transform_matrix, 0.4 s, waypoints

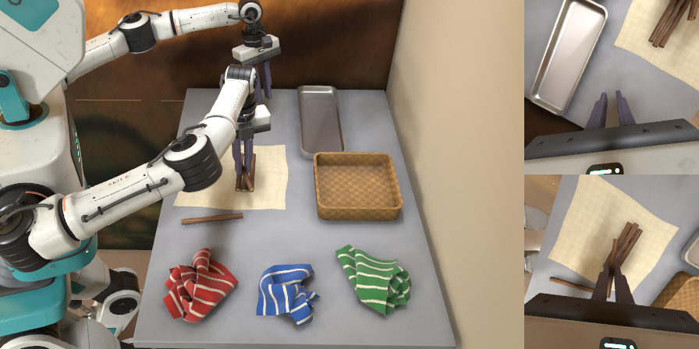R 512 17 69, -1 0 -100, 100 0 -1, 14. L 657 281 81, 10 -15 -98, -96 -27 -5, 21. Base. Camera 249 -898 938, 24 69 -68, 95 -32 0
right matrix: 0.003 1.000 -0.006 0.512 1.000 -0.003 -0.003 0.017 -0.003 -0.006 -1.000 0.069; gripper: 0.014
left matrix: 0.257 -0.962 0.096 0.657 -0.952 -0.269 -0.147 0.281 0.167 -0.054 -0.984 0.081; gripper: 0.021
base: 0.000 0.000 0.000

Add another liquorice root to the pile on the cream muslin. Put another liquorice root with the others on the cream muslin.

right matrix: 0.240 0.971 -0.003 0.530 0.971 -0.240 -0.006 0.045 -0.006 -0.001 -1.000 0.056; gripper: 0.010
left matrix: 0.257 -0.962 0.096 0.657 -0.952 -0.269 -0.146 0.280 0.166 -0.054 -0.985 0.081
